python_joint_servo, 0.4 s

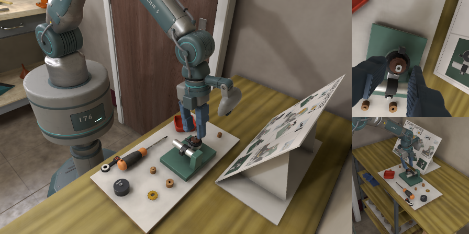R joints -14 34 92 -2 42 100, 653 144 117, 20 2 -98, 97 9 21, 33. Torso joints 130. Base. Camera 978 -271 585, -56 54 -62, 66 75 5
arm.servo_j([-0.238, 0.592, 1.608, -0.043, 0.733, 1.747])
arm.gripper.move(0.033)
torso.move(0.130)
base.move(0.000, 0.000, 0.000)

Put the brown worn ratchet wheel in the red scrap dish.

arm.servo_j([-0.236, 0.604, 1.608, -0.038, 0.722, 1.725])
